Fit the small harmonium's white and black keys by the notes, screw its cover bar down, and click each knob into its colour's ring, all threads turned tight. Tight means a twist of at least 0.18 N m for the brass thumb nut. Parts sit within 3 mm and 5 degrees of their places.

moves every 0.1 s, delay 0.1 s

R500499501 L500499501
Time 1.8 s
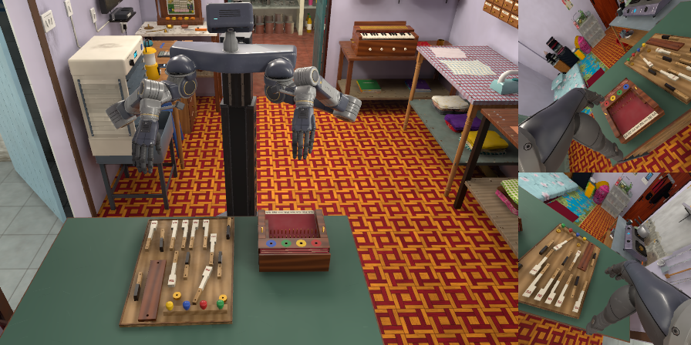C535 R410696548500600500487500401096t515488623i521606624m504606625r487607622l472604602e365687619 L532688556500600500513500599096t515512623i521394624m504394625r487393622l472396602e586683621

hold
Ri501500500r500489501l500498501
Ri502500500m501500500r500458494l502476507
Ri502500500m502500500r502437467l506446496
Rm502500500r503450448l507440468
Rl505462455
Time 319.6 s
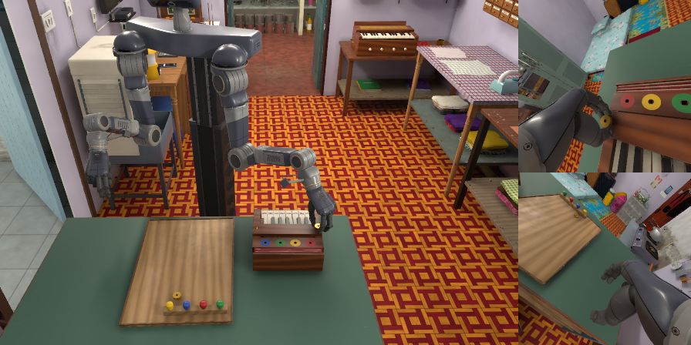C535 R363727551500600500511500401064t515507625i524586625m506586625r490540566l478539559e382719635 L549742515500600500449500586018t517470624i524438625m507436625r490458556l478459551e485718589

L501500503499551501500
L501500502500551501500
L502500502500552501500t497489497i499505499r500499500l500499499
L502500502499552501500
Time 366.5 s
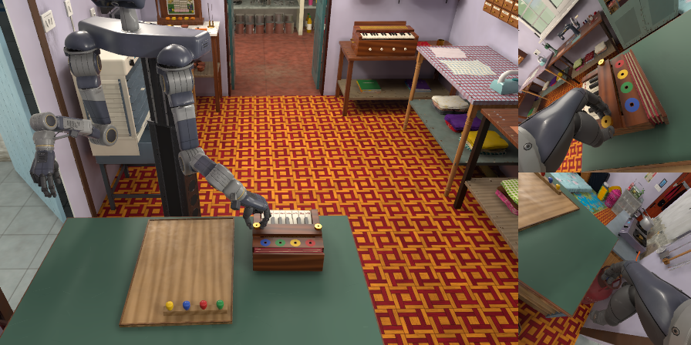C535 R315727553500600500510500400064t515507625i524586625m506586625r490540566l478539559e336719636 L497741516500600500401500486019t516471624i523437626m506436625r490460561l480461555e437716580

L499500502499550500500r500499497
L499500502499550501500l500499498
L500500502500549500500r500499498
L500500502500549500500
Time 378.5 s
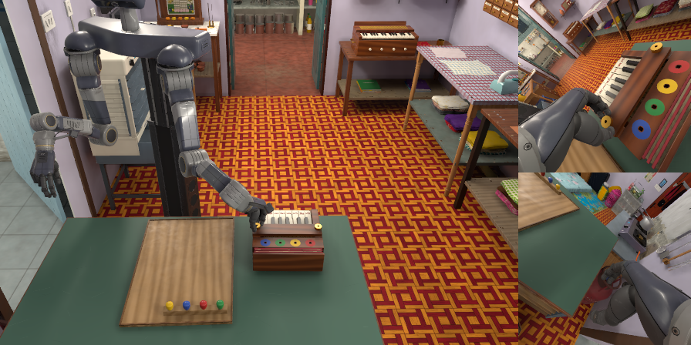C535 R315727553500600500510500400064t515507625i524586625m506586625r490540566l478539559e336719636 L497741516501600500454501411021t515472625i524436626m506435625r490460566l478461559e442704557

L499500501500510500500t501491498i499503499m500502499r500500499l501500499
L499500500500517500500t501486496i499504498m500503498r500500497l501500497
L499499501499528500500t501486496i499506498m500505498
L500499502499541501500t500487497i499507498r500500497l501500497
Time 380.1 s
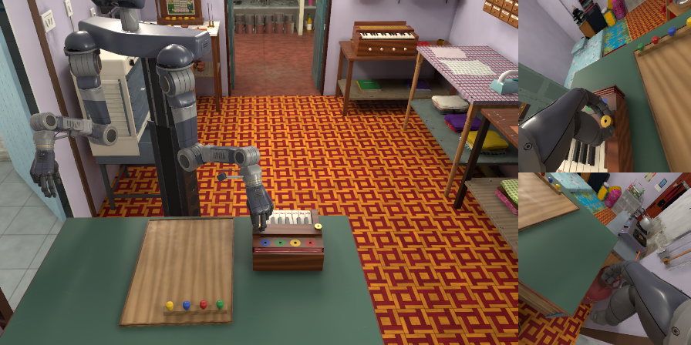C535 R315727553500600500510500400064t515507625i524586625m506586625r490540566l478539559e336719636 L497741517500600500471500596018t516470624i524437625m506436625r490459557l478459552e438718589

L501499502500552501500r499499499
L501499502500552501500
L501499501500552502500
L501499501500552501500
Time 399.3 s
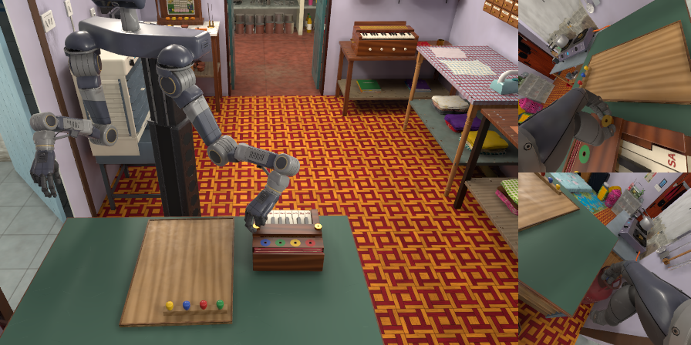C535 R315727553500600500510500400064t515507625i524586625m506586625r490540566l478539559e336719636 L497742517500600500584500554017t519469624i524437626m506437625r490457556l478458551e468704579

L501497501500514500500t491490497
hold
hold
L500498500501499500500t494494498i499505499m500504498
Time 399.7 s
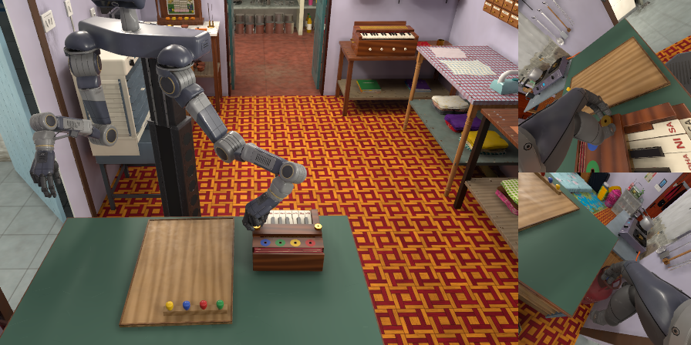C535 R315727553500600500510500400064t515507625i524586625m506586625r490540566l478539559e336719636 L497742517499600500597501525017t520468624i524438625m506436625r490457556l478458551e473698574

L500498501501497500500t502498500i500501500m500501500
L500498501500494500500t504500500i500499500m500499500
L500498501500490500500t503502500i500498500m500498500
L499497501500481500500t502503500i500497500m500497500
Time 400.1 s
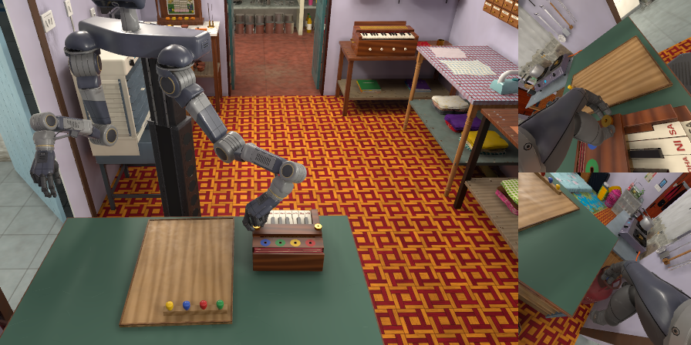C535 R315727553500600500510500400064t515507625i524586625m506586625r490540566l478539559e336719636 L497742517500600500595500530020t518470625i525436626m506434626r490457556l478458551e473699575

L499497502500471500500t500504500i499495500m500496500r500501501l500501501e485517517
L499498502500461500500t497504500i499496499m500498500r500501502
L498499502500454500500t496503500r500502506l501502505
L498500502500450500500m501500500r500501504l501501504
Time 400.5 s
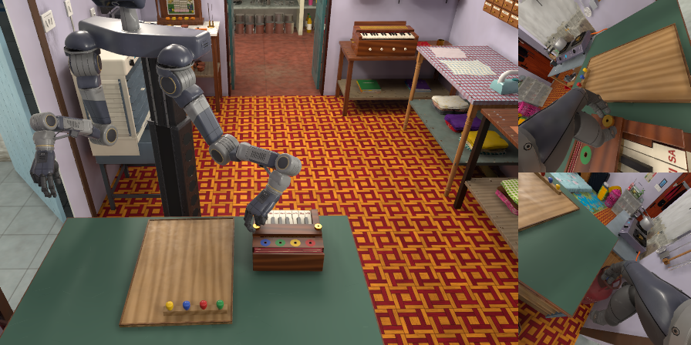C535 R315727553500600500510500400064t515507625i524586625m506586625r490540566l478539559e336719636 L497741517499600500575500566028t519474625i524431626m506431626r490458557l478459551e466706581

L499500501500449500500t498501500l501501506
L499499500501450500500r500500502
L499500501501450500500t499500500l501501504
L499501501500449500500r500500502l500500502
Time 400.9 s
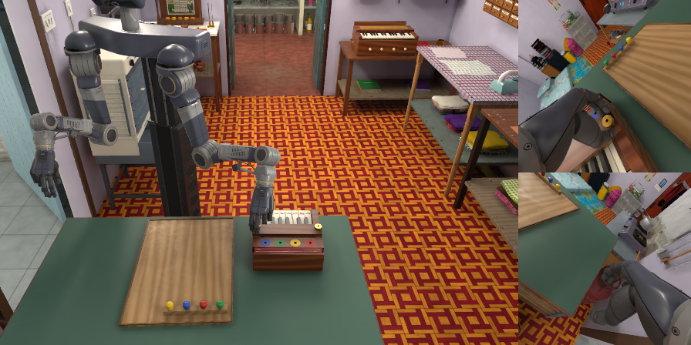C535 R315727553500600500510500400064t515507625i524586625m506586625r490540566l478539559e336719636 L497741517499600500508500600030t516476624i524430625m507431626r490459561l478461558e448716589

L498501501500449499500r500500502
L499500500500451499500r500500502
L499500499500454499500r500500502
L500500500500470500500r500500502
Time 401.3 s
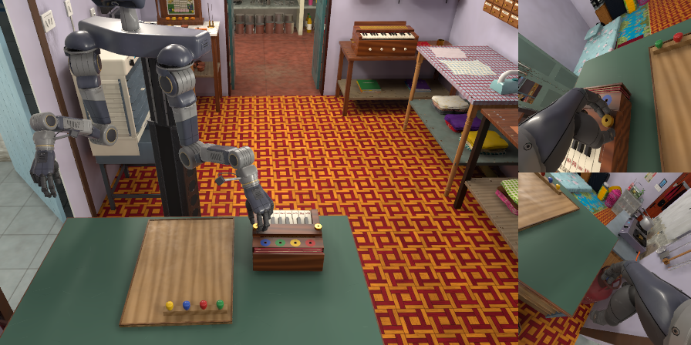C535 R315727553500600500510500400064t515507625i524586625m506586625r490540566l478539559e336719636 L497742517500600499437500578030t515476624i524430625m507431626r490459564l478461560e436719594

L500500501500489500500
hold
hold
L499500501500500500500
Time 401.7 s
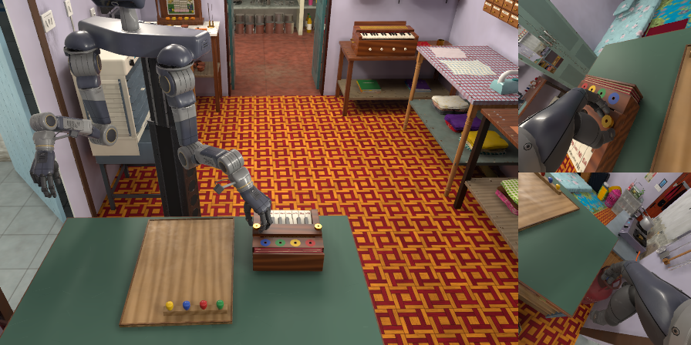C535 R315727553500600500510500400064t515507625i524586625m506586625r490540566l478539559e336719636 L497742517500600499419501558030t515476624i524430625m507431626r490459566l478461560e435719594

hold
L500499501t500495500i500504501m500506500
L500499501
Lt500495500i500505500m500506500
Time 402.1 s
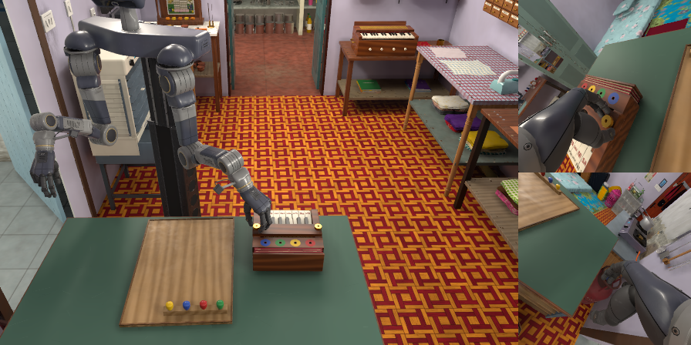C535 R315727553500600500510500400064t515507625i524586625m506586625r490540566l478539559e336719636 L497742517500600499419501558025t515473625i524432626m507434626r490459566l478461560e435719594

Lt499500500i500507500m500501500
Li500507499
Lt500499499i500502499m500502499
Lt501487497i499505498m499508497r500500499l501500499
Lt502477493i498509497m499512495r500500497l501500497
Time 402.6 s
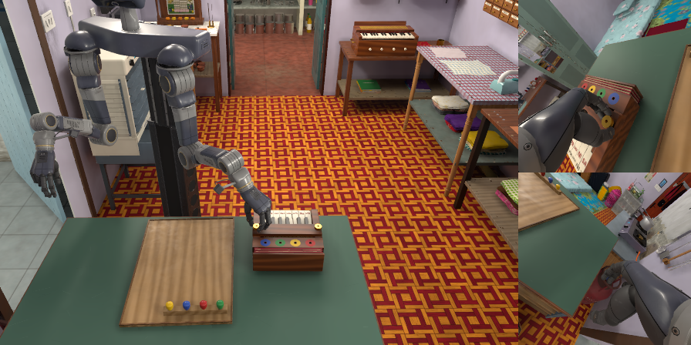C535 R315727553500600500510500400064t515507625i524586625m506586625r490540566l478539559e336719636 L497742516500600499419501558021t515473624i524437625m507436626r490459566l478461560e435719594

L499499502500503500500t503476492i498511496m499512495
L499499502500511500500r500500497l501500497
L500499501500516500500i498512496m500512495r500500497l501500498
L500499501500518500500t501478492l500500498
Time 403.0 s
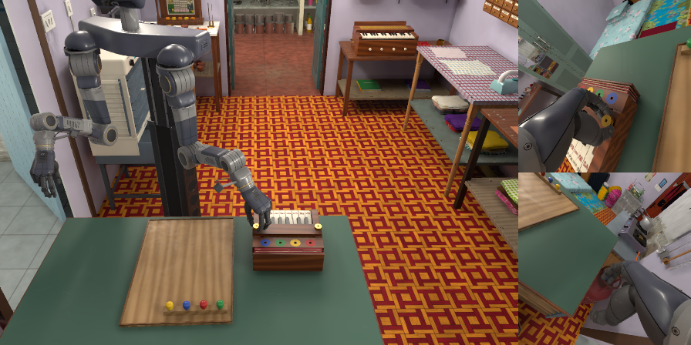C535 R315727553500600500510500400064t515507625i524586625m506586625r490540566l478539559e336719636 L497742517500600499425500567018t517470624i524437625m506437625r490460562l479461556e435719594

L499499501499518500500r500500497l500500498
L499499501499516500500t499475491i498514495l500500498
L499499501500514500500t498473490i497515495m499513495r500499497l500499498
L499499501500513500500t497470488i497517494m499514494l500499498
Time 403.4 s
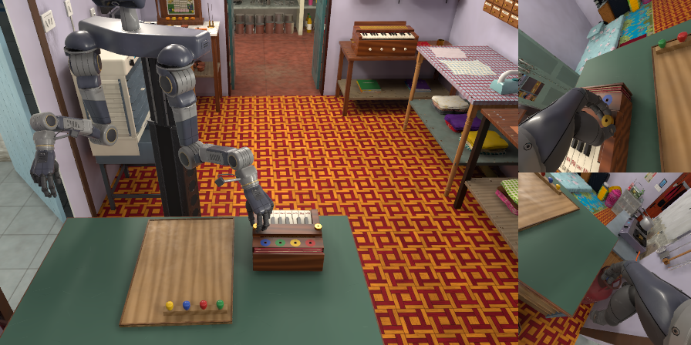C535 R315727553500600500510500400064t515507625i524586625m506586625r490540566l478539559e336719636 L497742517500600499444501583017t520469624i524437625m506439625r490460559l479460554e436719594

L499499501500513500500t496470487r500499498l500499498
L499499501500514501500t495470487r500499498
L499499501500514501500l500499499e510499500
L499499501499514500500t493471488r499499499
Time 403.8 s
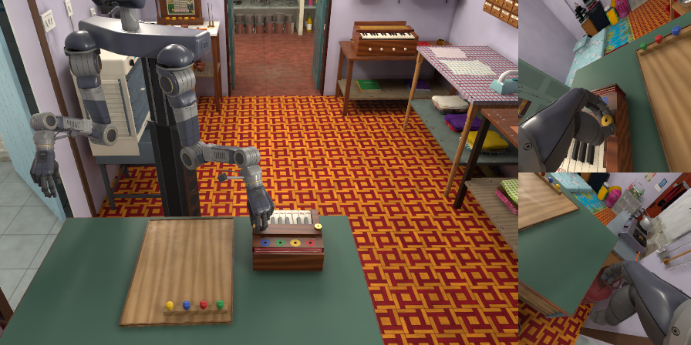C535 R315727553500600500510500400064t515507625i524586625m506586625r490540566l478539559e336719636 L497742517499600500462500592015t521468624i524437625m504440625r490458557l478459551e438719593

L499499501499514500500
L499499501500514500500
L499499501500511500500t491471487r500499500
L499499501500506500500
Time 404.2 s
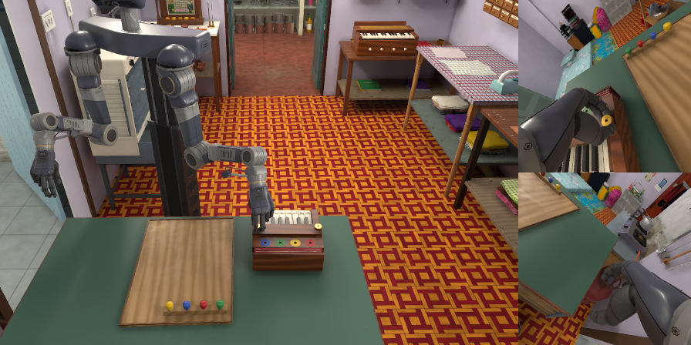C535 R315727553500600500510500400064t515507625i524586625m506586625r490540566l478539559e336719636 L497742517500600499481501598015t521468624i524437625m504440625r490458556l478458551e442718592

hold
Lt489471487
hold
L499498501t493484494i499510497m501507497
Lt499498500i500501500m500501500
